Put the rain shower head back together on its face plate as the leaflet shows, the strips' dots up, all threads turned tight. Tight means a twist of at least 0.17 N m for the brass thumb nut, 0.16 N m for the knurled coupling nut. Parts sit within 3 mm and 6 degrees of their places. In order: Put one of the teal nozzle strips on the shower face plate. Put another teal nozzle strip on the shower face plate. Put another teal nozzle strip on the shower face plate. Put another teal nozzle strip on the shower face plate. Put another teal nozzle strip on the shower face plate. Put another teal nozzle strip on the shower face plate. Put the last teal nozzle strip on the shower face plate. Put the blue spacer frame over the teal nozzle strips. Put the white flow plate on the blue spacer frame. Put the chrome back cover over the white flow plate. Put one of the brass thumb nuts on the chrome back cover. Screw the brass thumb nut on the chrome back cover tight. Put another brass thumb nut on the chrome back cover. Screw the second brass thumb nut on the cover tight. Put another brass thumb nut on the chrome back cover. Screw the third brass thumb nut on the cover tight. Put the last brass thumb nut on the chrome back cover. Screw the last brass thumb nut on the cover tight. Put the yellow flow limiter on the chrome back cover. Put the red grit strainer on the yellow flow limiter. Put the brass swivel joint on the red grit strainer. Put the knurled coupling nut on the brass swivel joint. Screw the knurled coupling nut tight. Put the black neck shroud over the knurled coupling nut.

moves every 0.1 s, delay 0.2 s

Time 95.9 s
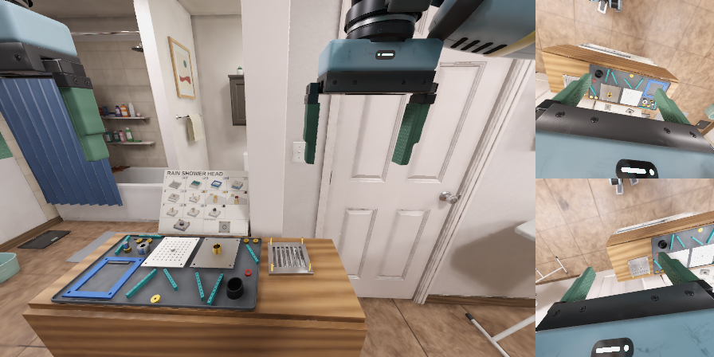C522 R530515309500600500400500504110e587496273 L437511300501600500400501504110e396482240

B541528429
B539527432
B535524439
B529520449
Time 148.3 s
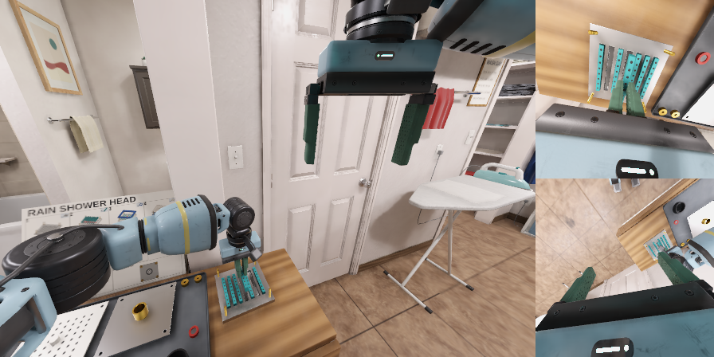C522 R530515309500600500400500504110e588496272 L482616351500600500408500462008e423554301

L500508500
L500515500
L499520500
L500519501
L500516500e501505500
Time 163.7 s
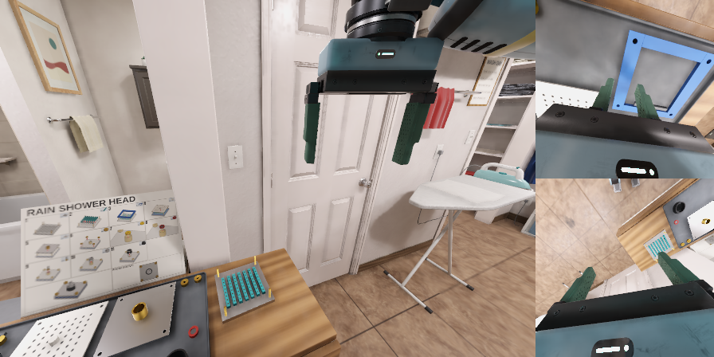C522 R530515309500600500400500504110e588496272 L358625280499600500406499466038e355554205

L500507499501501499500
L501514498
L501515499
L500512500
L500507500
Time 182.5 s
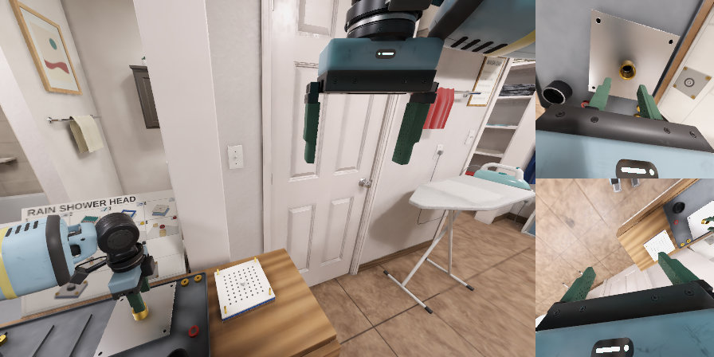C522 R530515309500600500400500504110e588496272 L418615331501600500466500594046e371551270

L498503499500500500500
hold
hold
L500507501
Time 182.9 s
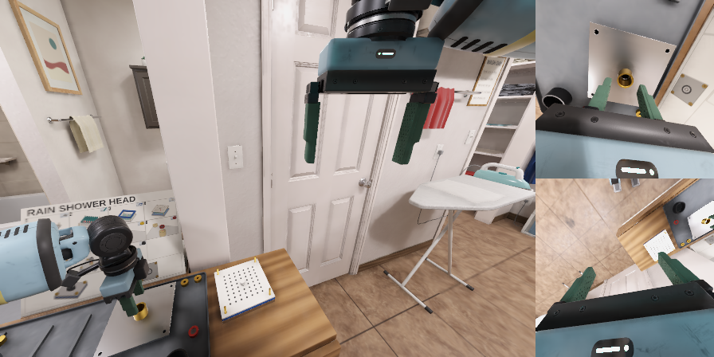C522 R530515309500600500400500504110e588496272 L415616330500600500467500594046e369551268

L500513501
L500514501
L500511501
L499510500
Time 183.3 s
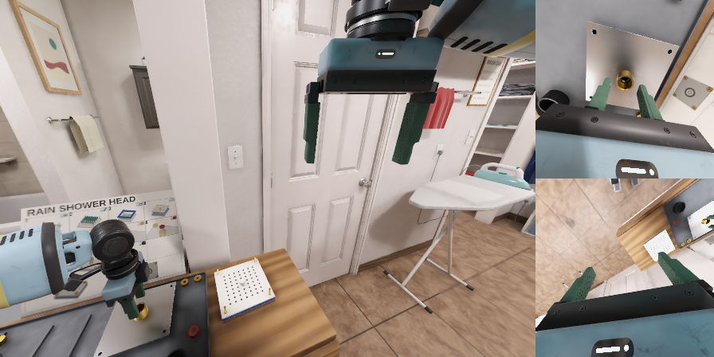C522 R530515309500600500400500504110e587496272 L415619330500600500467500594046e370552268

L499510500
L500510500
L500509499
hold
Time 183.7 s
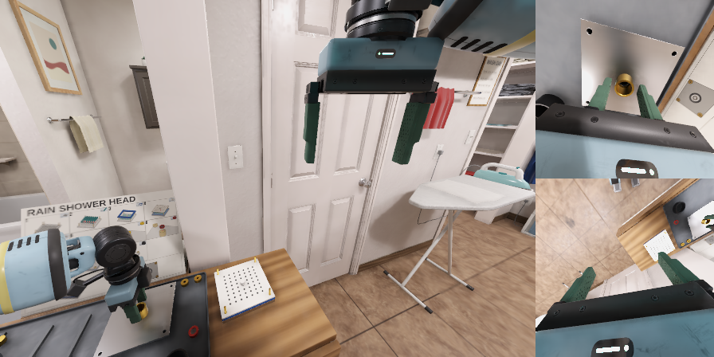C522 R530515309500600500400500504110e588496272 L415624330500600500467500594046e370554269

L500501500
L500500500501500499460
L500500500500500499460
L500500500500500500464
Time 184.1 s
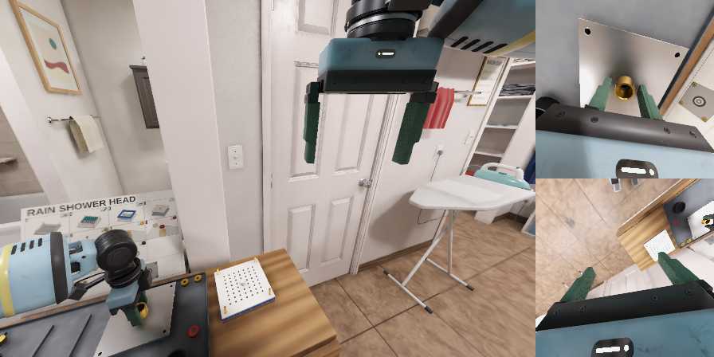C522 R530515309500600500400500504110e588496272 L415626330500600500467500594043e370555269

hold
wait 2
L500491500
L502480501
L512470506e505487507
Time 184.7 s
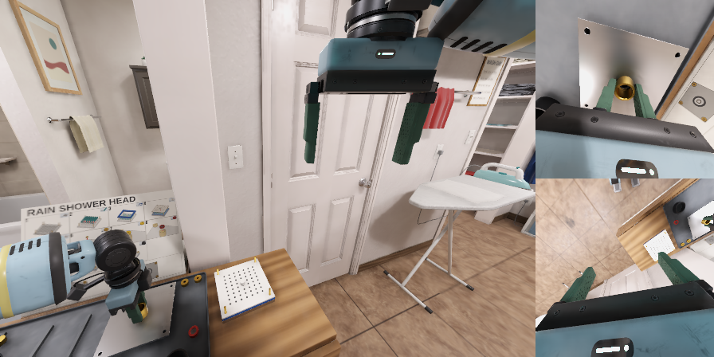C522 R530515309500600500400500504110e588496272 L415626330501600500467500594032e370555269

L524467510e512486515
L539476516500499500500e523491527
L551490522500498500500e533496536
L557499523e540499538
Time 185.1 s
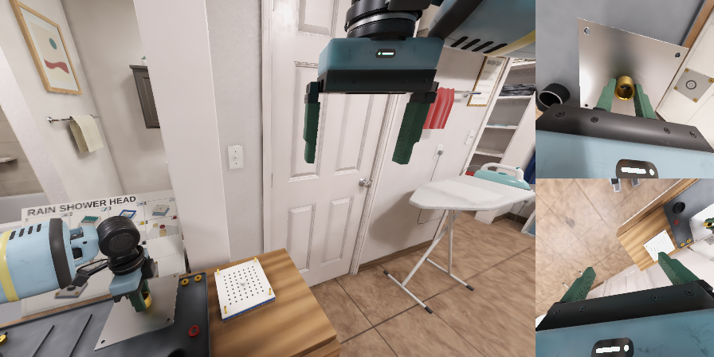C522 R530515309500600500400500504110e588496272 L420616332501600500467500594032e372551272

L557498524501499500500e543500535
L557497524e546500532
L557499522500499500500e550502530
L557497523e552501526
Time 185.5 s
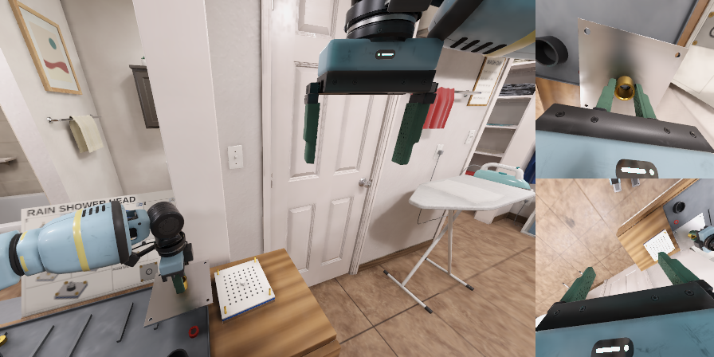C522 R530515309500600500400500504110e588496272 L440614340500600500465500594032e389550287

L556498523500498500500e554501521
L549498520e551501516
L541498517501499500500e544501510
L529500512e533503506
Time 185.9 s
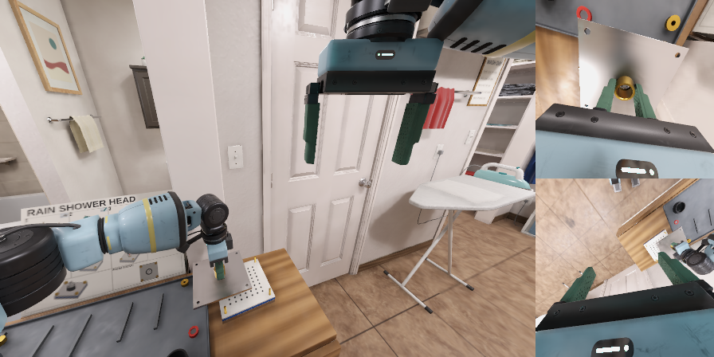C522 R530515309500600500400500504110e588496272 L468613351500600500463501593032e412551299

L518502508e522503503
L509504505e511502501
L504503502
hold
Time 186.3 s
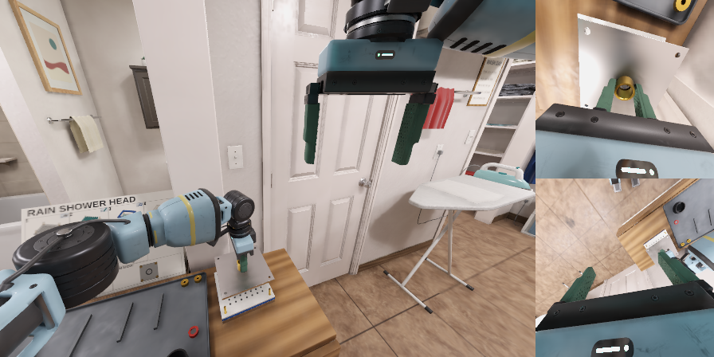C522 R530515309500600500400500504110e587496272 L482614357500600500462500592032e427552302

hold
L500499500
hold
L500499499
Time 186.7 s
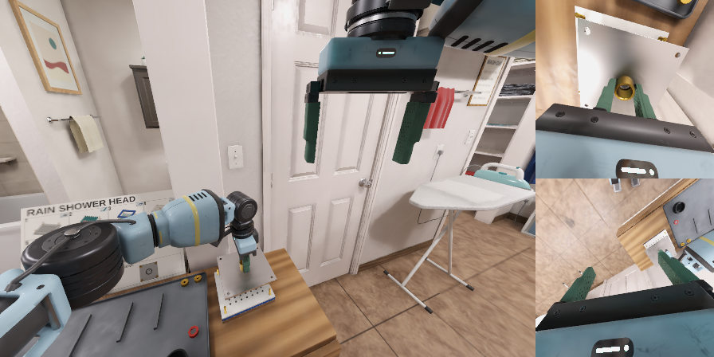C522 R530515309500600500400500504110e587496272 L483614357500600500462500592032e429552302

L498499492
L496499486
L496501485
L497503489
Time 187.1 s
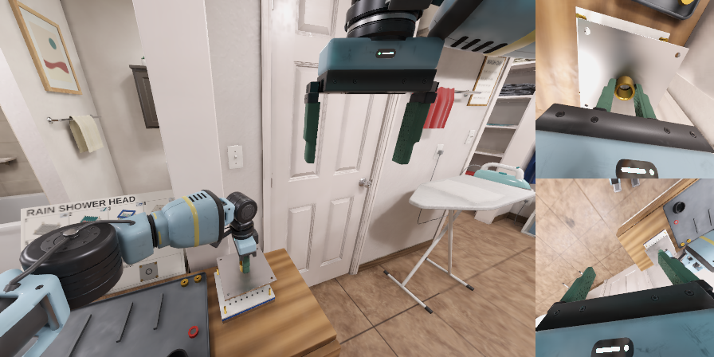C522 R530515309500600500400500504110e587496272 L483615356500600500462500592032e427552302

L499505494
L500506498
L500505500
L500504500
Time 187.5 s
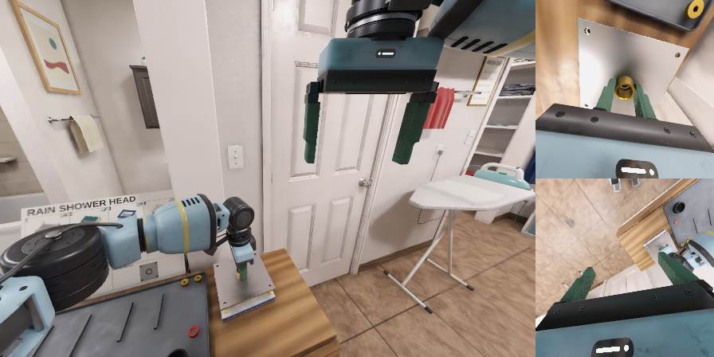C522 R530515309500600500400500504110e588496272 L482616352500600501462500592032e423553301

hold
hold
hold
L500505499
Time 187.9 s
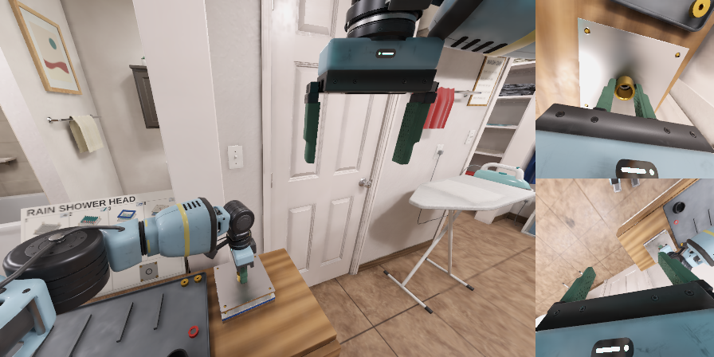C522 R530515309500600500400500504110e588496272 L482619351500600500462500592032e423554301

L500510499
L500510499
L500505500
L500502500
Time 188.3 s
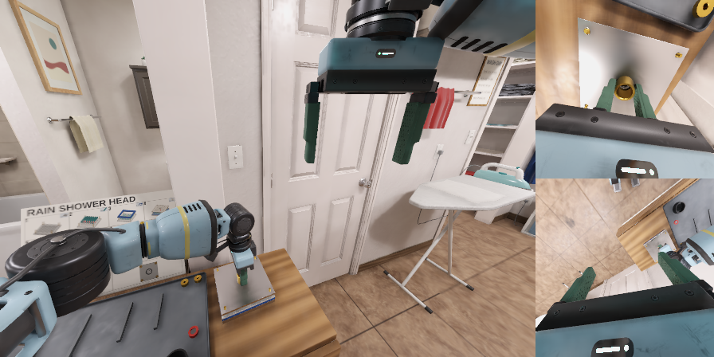C522 R530515309500600500400500504110e588496272 L482621351500600500462500592032e423556301

hold
hold
L502499495
L504499490
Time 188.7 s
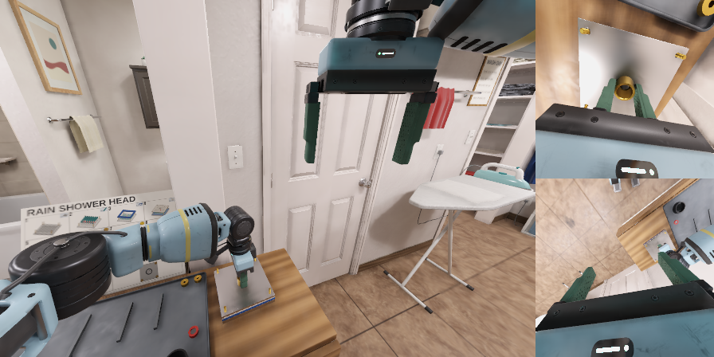C522 R530515309500600500400500504110e587496272 L482623351500600500462500592032e423557301

L505499486
L506499484e497497499
L506499485e497497499
L506499486e498498500
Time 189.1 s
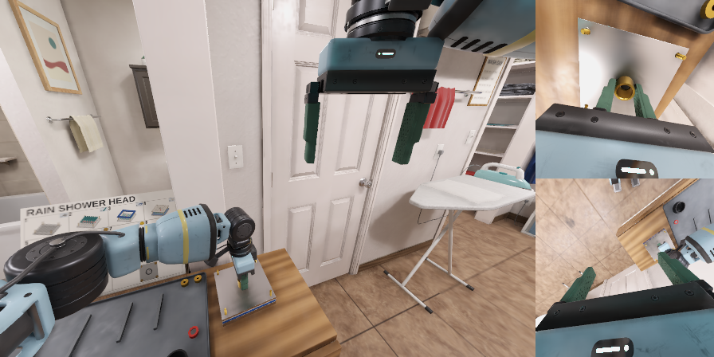C522 R530515309500600500400500504110e588496272 L482623349500600501461499592032e422556301

L506499486e497499500
L505499487e498499500
L504499489e498499499
L503499491e499499500
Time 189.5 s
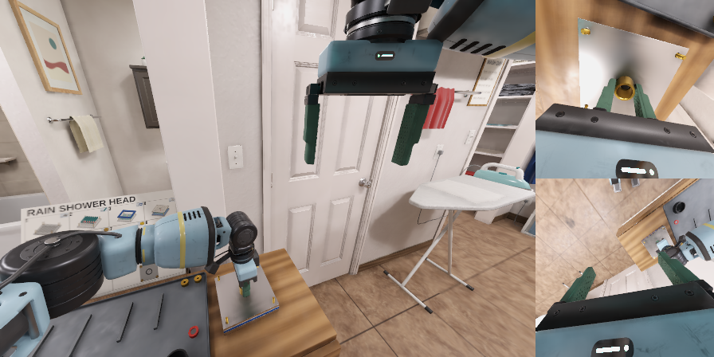C522 R530515309500600500400500504110e588496272 L484623344500600501461499592032e420556301

Le499500500
hold
hold
hold
